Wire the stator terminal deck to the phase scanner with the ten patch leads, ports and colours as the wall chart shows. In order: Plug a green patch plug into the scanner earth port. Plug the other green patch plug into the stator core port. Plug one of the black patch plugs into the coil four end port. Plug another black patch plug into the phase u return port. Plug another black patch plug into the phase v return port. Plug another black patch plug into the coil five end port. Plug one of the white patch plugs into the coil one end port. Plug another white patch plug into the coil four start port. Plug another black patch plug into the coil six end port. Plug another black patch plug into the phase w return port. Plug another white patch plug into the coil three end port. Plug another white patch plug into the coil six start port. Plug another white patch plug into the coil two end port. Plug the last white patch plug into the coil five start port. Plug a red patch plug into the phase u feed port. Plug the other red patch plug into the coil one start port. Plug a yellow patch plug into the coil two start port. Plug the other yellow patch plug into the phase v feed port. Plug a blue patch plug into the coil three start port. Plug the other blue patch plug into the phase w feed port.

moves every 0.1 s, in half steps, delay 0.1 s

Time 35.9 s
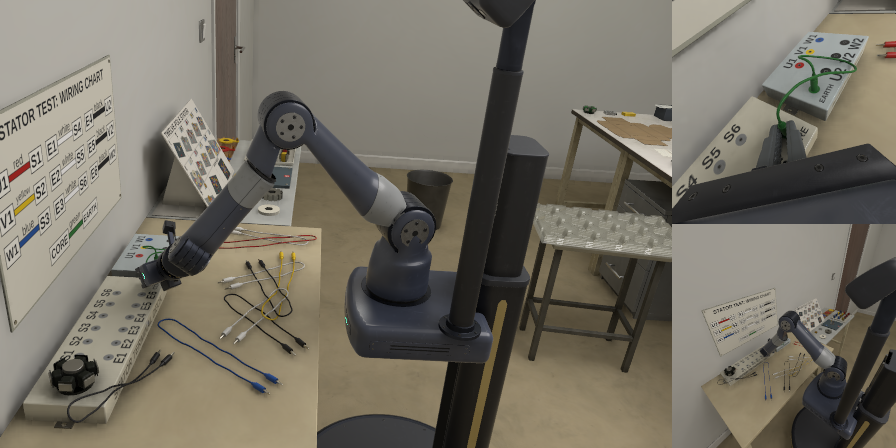C525 R400685553443562555570500572012e478578535

hold
R506492496
R514482488
R526468476
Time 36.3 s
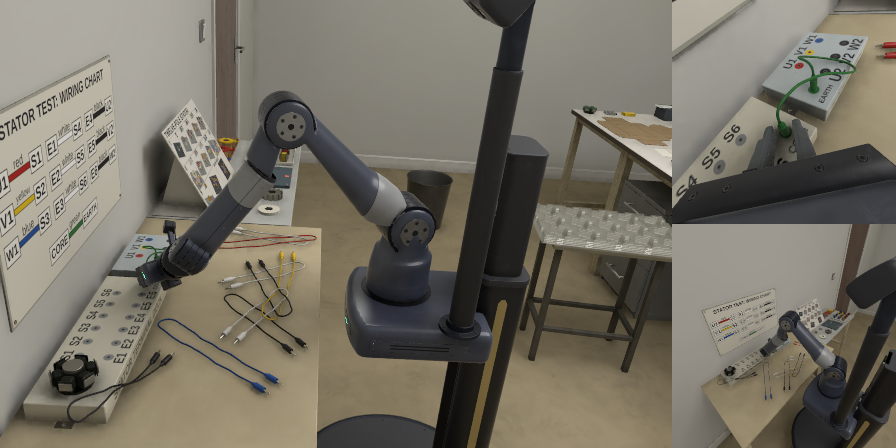C525 R400684553444562555570500572025e479578535

R538452464
R542434460504498498500
R538416460510490494500
R530422456522482482500
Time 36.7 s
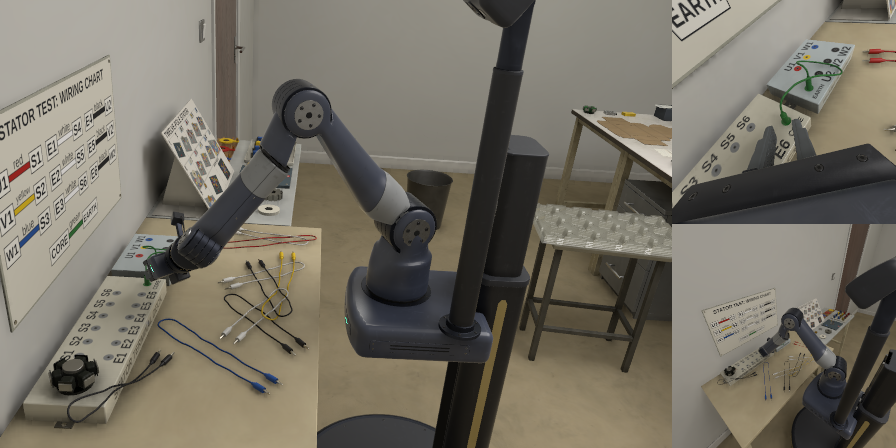C525 R407674546443561555569499572025e487570532

R521446444534474464500
R515472434539470452500
R513486430537470446500
R511492432533470442500
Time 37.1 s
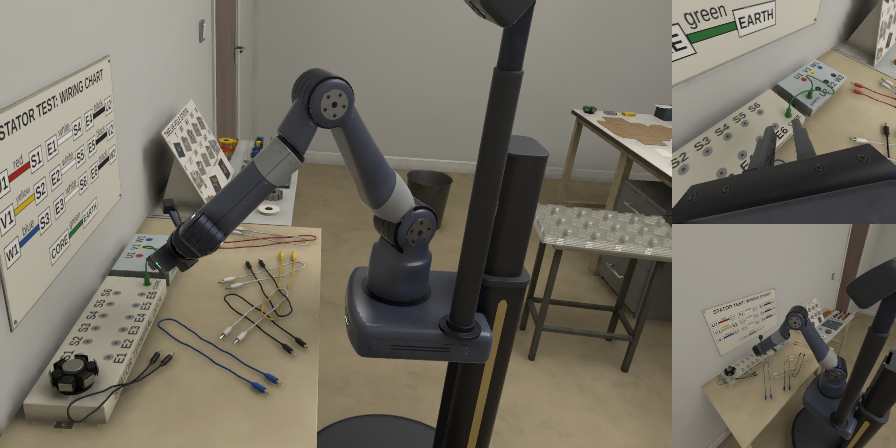C525 R412662534447561559551467580025e495565527

R511492430529470438500
R513492432521468438500
R513494432515466438500
R511498436511464438500
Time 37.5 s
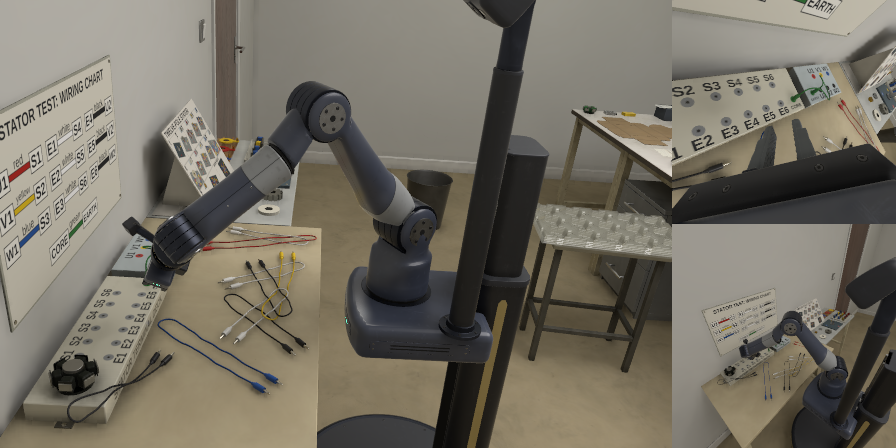C525 R414660520461568562515438577025e494570520

R513506436507462438500
R513516440503462438500
R513526448501462438500
R512536458497462440500
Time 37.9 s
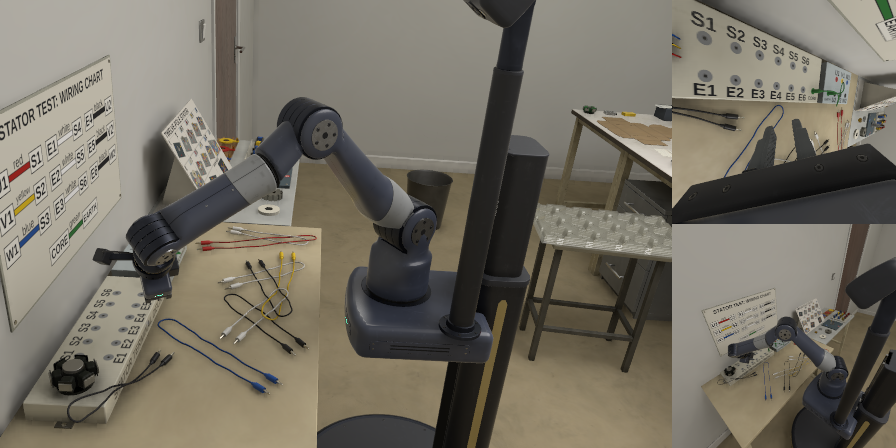C525 R417661505478578559464438569025e490577514

R512542464493462440500
R510548466491462440500
R510552468487462444500
R510554472487468454500
